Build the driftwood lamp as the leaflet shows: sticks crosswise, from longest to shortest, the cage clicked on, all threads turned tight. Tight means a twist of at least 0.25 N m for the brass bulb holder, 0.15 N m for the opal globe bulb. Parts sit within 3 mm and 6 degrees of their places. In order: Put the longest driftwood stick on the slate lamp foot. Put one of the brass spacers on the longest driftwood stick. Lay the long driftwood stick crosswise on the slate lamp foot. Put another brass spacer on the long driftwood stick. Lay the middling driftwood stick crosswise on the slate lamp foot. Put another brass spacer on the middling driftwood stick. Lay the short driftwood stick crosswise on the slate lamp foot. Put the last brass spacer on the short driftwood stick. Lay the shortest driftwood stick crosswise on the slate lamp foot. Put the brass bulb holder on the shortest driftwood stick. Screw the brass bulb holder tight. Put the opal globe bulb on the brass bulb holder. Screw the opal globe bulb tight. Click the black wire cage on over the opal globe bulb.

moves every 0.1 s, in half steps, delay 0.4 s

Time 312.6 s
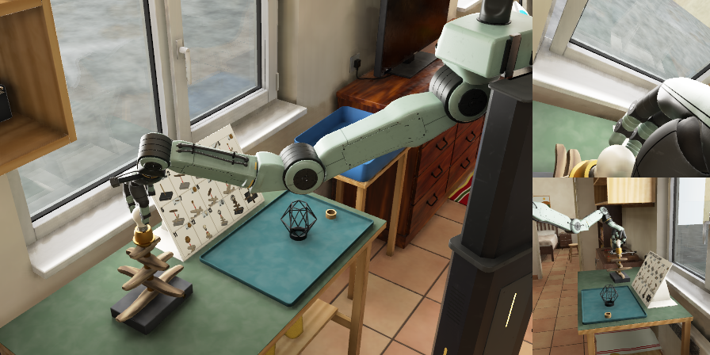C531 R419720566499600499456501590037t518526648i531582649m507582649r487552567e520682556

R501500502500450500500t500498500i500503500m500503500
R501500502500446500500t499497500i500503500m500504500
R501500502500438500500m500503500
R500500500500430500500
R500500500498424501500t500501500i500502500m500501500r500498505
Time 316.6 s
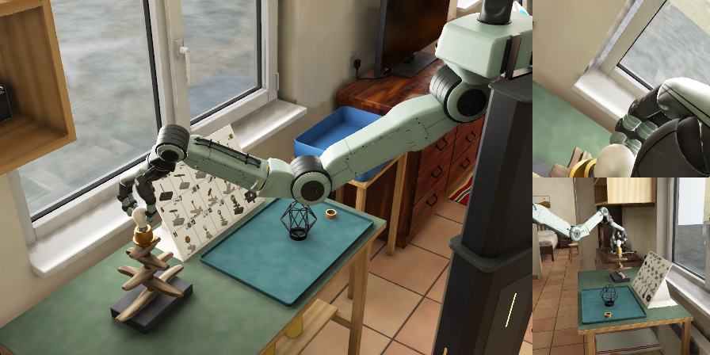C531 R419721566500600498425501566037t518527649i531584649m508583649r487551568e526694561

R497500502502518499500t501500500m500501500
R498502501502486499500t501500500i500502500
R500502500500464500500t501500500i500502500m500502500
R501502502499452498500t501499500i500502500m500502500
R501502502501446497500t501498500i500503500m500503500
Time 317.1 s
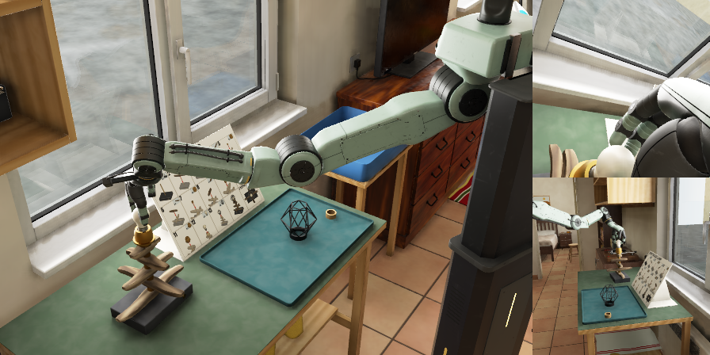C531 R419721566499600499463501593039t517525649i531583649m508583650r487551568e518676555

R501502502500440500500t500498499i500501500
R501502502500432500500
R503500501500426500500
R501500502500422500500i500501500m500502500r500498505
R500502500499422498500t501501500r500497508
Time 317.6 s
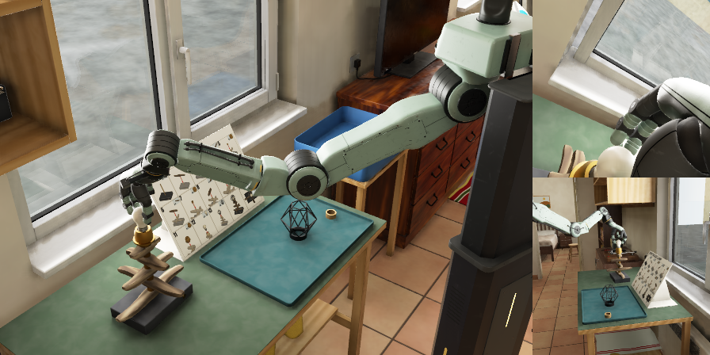C531 R418721566500600500432500573045t519523649i531587649m508586650r487551568e523688558

R500500500497424499500i500502500r500497508
R500500500497424499500r500499507
R500500500498424501500
R500498500498424501500
R501498502497426499500r500500501
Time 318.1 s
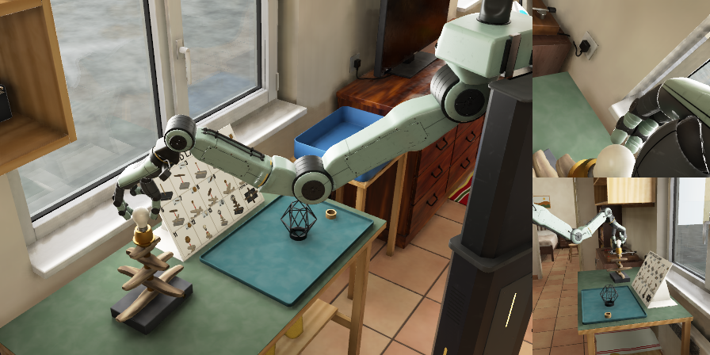C531 R419721566501600501401501511047t519522648i531588649m508589650r487549574e528698568

R501498502497434499500
R501500502497442499500
R500500500497448499500t500502500i500498500m500497500
R500498500498456501500t500504500i500496500m500495500
R500496500500470500500
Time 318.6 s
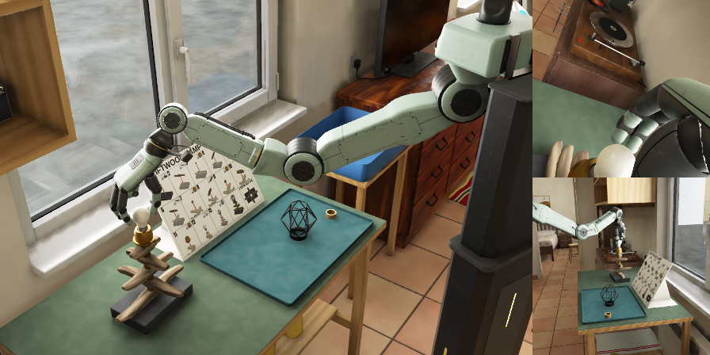C531 R419721565500600501414501449047t519523648i531589649m508589650r487548579e523690578

R501498502500486500500t500499500i500496500m500495500
Ri500497500m500495500
Ri500500501m500499500
Rt500504500m500499499
Rt501509499i500498499m500497498r500501497
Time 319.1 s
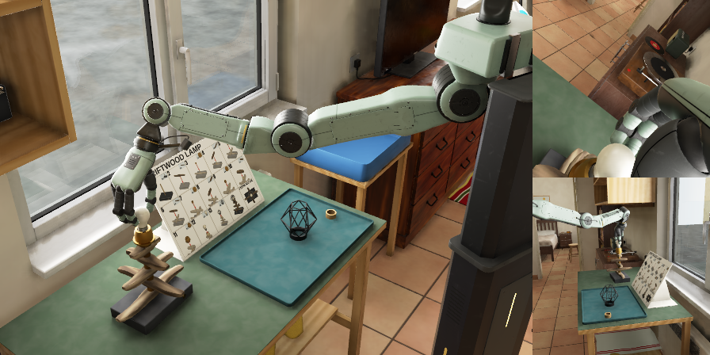C531 R419721565501600501445501416041t519525648i531586649m508585650r487548579e516673583

Rt501512498i499495498m500495498r500500496
R500500500500508500500t501510499
R500500500500522500500m500494499r500500497
R502498499500534500500i500495500r500500497
R500500500500544500500r500500497
R500500500500550500500t501510498i500494499m499493498r500501497
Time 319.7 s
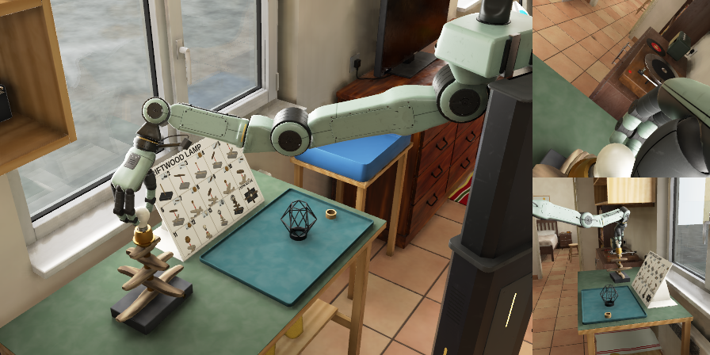C531 R419721566500600500445501416038t520527648i531585650m508583649r487549577e516672583

R500500500500556500500t501511498i499495499r500501497
R500502500500564500500
R500502500500570500500r500501497
R500502500502574499500
R500502500503576501500
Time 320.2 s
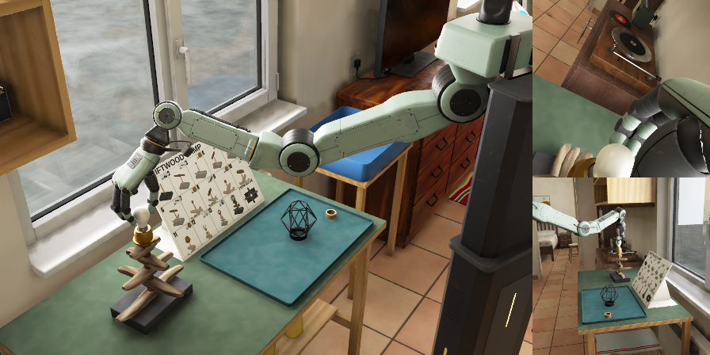C531 R419721566501600500424501436037t520527649i531584650m509583650r487548573e522687580

R499502498503576501500r500502499
R499502498502576499500
R497502499502576499500
R497502499502574499500
R498502501502574499500
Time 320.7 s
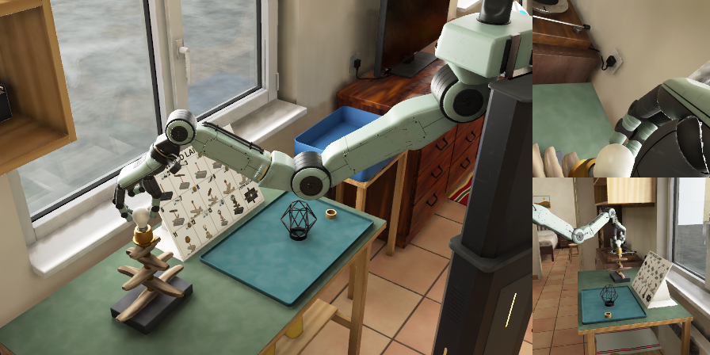C531 R419721566500600499400500503037t519527649i531584650m508582650r487550568e528698571

R498502501503566498500
R498500501503560498500
R498500501502556499500t501508499i500498500m500497499
R497502499502546499500t500502500i500499500m500499500
R497502499502528499500t501500500i500501500m500501500
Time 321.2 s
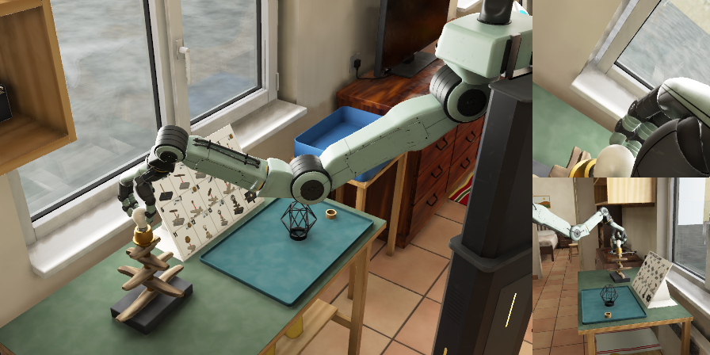C531 R419721566500600498427501568037t519526649i531583650m508581649r487552568e525692560

R500502500502498499500t502500500
R500502500500472500500t502500500i500502500m500501500
R500502500499456498500t501500500i500502500m500501500
R500500500501448497500t501497500i500504500m500504500
R500500500500444500500t500496500m500504500
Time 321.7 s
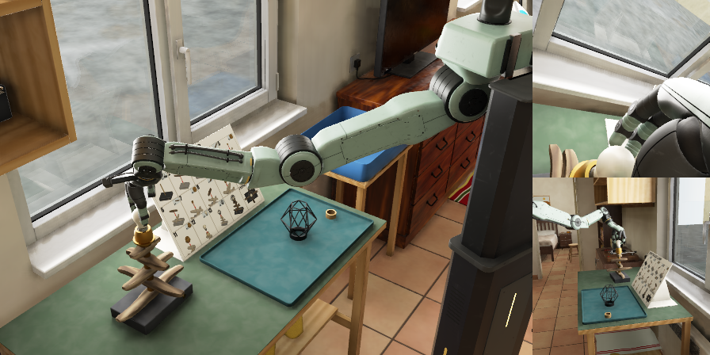C531 R419721566499600499464500593039t517524649i531583650m507582650r487552568e518675554

R501502502500436500500
R501502502500426500500t500500499i500502500m500503500r500498504
R500500500498424501500t501502500r500497507
R500500500497424499500r500497508
R500500500497424499500m501501500r500499507
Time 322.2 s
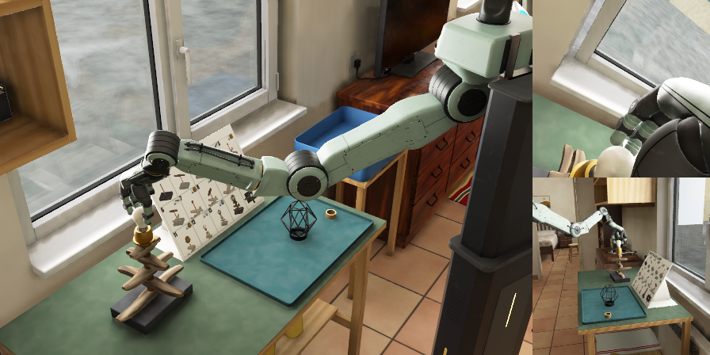C531 R418721566500600500431500572046t519522649i531587650m507586650r487552568e524690559

R500500500498424501500t500501500r500499505
R500500500498424501500r500500503
R500498500497424499500r500500502
R500498500497426499500
R501500502497432499500
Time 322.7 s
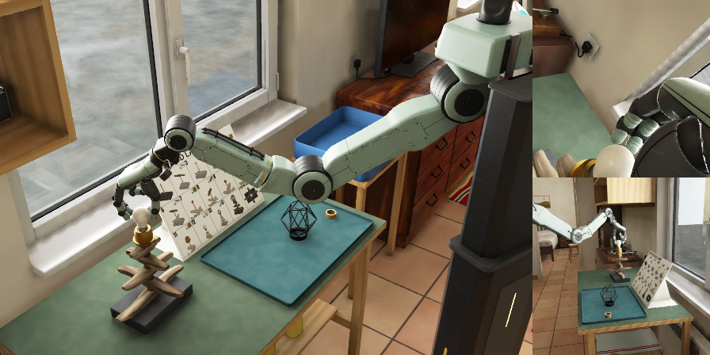C531 R418721566501600500400501509048t519522649i531589650m508589650r487549576e528698569

R501498502497440499500
R502498499497446499500t500502500i500499500m500498500
R502498499498454501500t500505500i500495500m500495500
R500498500500464500500
R500498500500480500500t500501500i500495500m500495500
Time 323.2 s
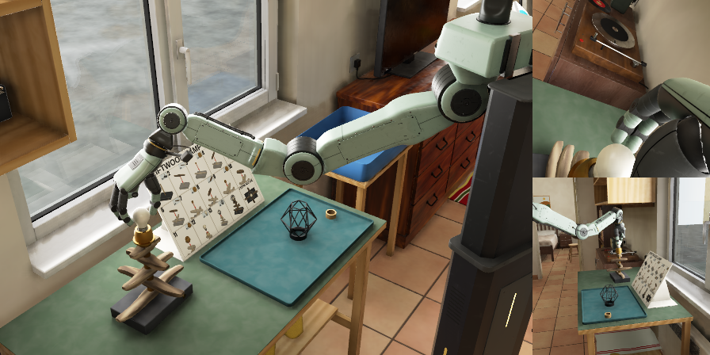C531 R419721566500600501418501443047t519523649i531589650m508589650r487549580e522688579

Rt500499500i500499500m500495500
Ri500501500m500499500
Rt500506499i500498499r500500499
R501500502499502498500t500511498i500496499m500498499r500500496
R501500502499514498500t500507499i500497500m500499499
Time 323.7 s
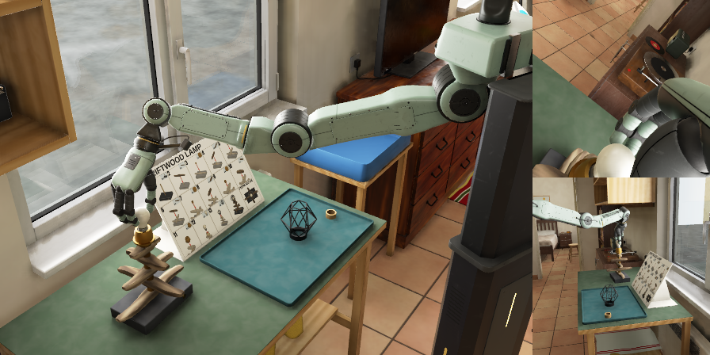C531 R419721565500600501445501416040t520525649i531585650m508584650r487549580e516672583

R500500500500530500500t500506499m500497499r500500496
R500500500501542502500t500506499i499496499r500500497
R500500500500548500500t501508499m499496499r500500497
R500500500500552500500t501510499i499495499m499495499r500500497
R500500500500560500500t501511498i499495499r500501497
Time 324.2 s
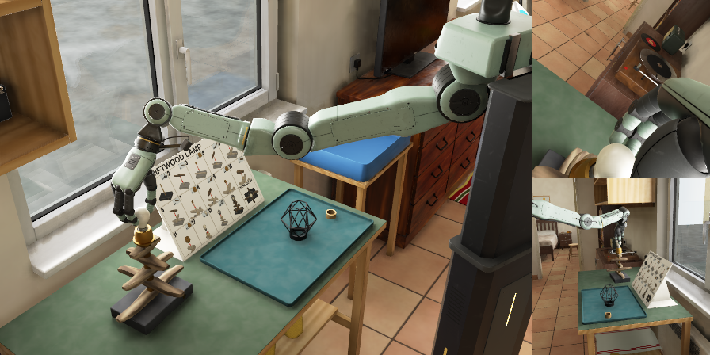C531 R419721566501600500439501421039t520527648i531584650m509584650r487549576e516674583

R500500500500570500500r500501497
R500502500502574499500r500501497
R498502501503574501500r500501497
R498502501503574501500
R498502501502576499500
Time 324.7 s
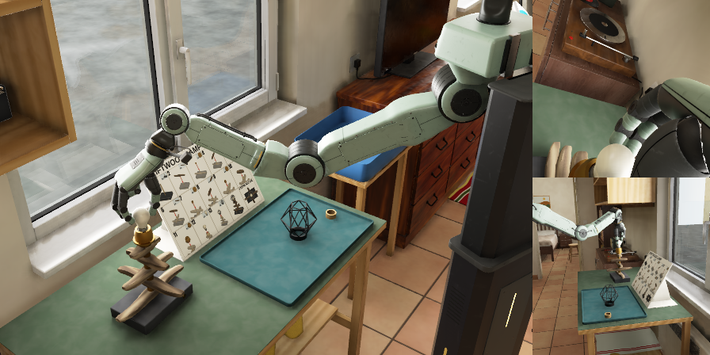C531 R419721566501600499408500462037t519527649i531584650m508583650r487549571e524692578

R498502501502576499500t502511498r500501499
R498502501502576499500
R498500501502576499500
R498500501503570498500
R498500501503562498500
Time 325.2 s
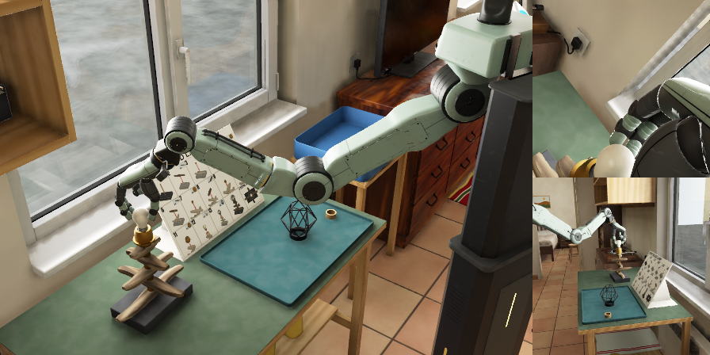C531 R419721566500600498405501532037t519527649i531583650m508583650r487550568e528698567

R498500501502558499500t502510499m500497499
R498500501502550499500t501504500i500499500m500499500
R498500501502538499500t501500500i500501500m500501500
R498502501502512499500t501500500
R500502500502482499500t501500500i500502500m500501500
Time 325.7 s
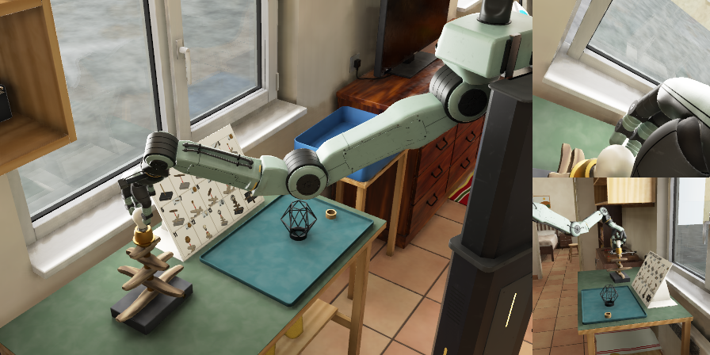C531 R419721566500600499445501584037t519526649i530583649m508582650r487551567e522687558

R501502502502460499500t501500500i500502500m500501500
R501502502499450498500t500498500i500503500m500503500
R503502501499446498500t500497499i500503500m500504500
R501500502500438500500m500503500
R500500500500430500500t500499500m500503500r500499503
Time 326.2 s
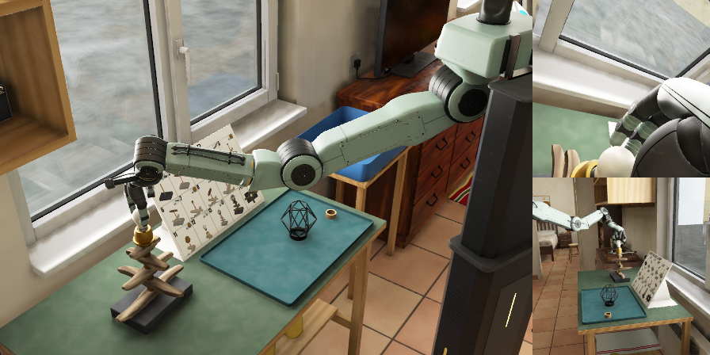C531 R418721566500600500455500589041t519524649i531584650m508584650r487551567e519679555

R500500500500426500500t500501500i500501500r500499506
R500500500498424501500i500501500r500499507
R501500502497422499500r500499507
R501500502497424499500t500501500i500501500r500499506
R500502500497424499500r500499505
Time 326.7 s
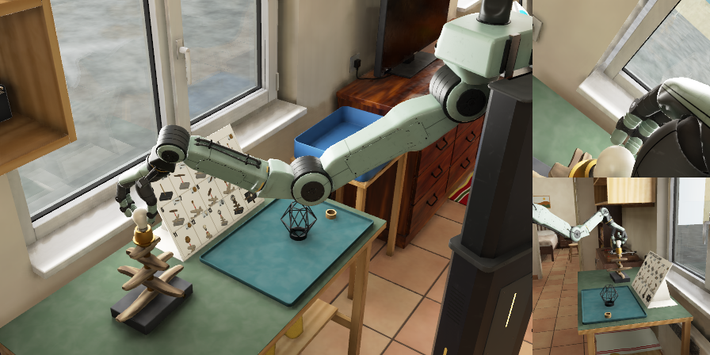C531 R418721566500600500413500549048t519521648i531588650m508588650r487551569e526694562

R500500500498424501500r500499503
R500498500498426501500
R500498500497430499500
R500498500497438499500
R500498500497442499500
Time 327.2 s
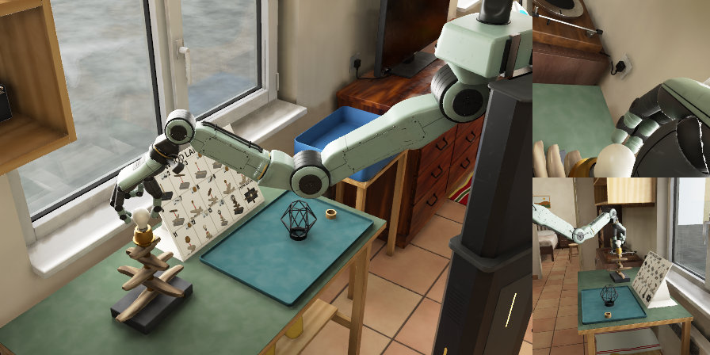C531 R419722566501600501402501479047t519523648i531589650m508589650r487549579e527697573

R501500502497448499500t500503500i500497500m501496500
R503498501500458500500t500505500i500496500m501495500
R502498499500474500500m500495500
Rt500504500i500496500m500495500
Rt500499500i500496500m500499500
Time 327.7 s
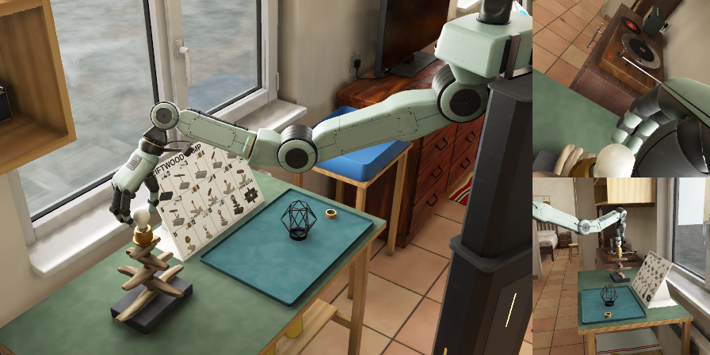C531 R418722565500600501429501430047t519523648i531589650m508589650r487548580e520683581

Ri500496500
Rt500504499i499500500m500498499
R501500502500508500500t500510499i500499500m500496499r500500497
R501500502500524500500t501512498i500498499m500495498r500500496
R500500500500538500500i500497499
R500500500500546500500t501510498i499496499m499494498r500500496
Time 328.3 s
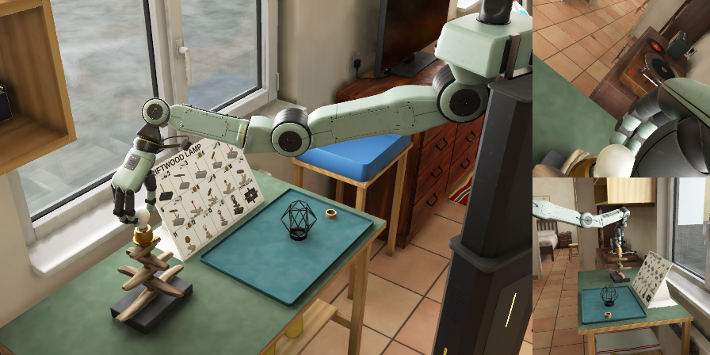C531 R419721565500600501445501416040t520524649i531584650m508584650r487548580e516672583

R500500500500550500500t501510498i499495499
R500500500500558500500r500500497
R500500500500566500500r500501497
R500500500500572500500
R500500500503574501500r500501497
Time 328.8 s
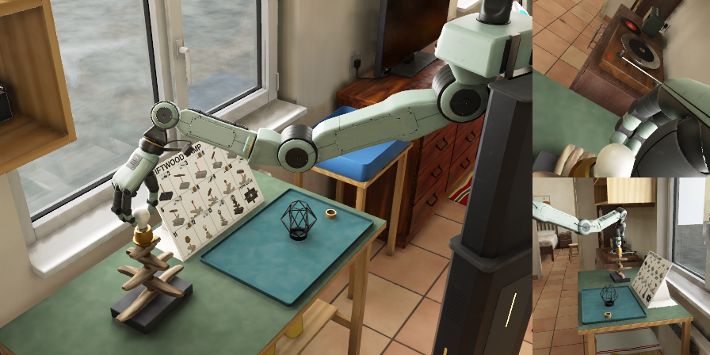C531 R419721566501600500425501433038t520527648i531584650m508583650r487548575e521685581

R499500498503574501500
R498500501502574499500r500501497
R498500501502576499500
R498500501502576499500
R498500501502576499500t501511498i500497499r499501499
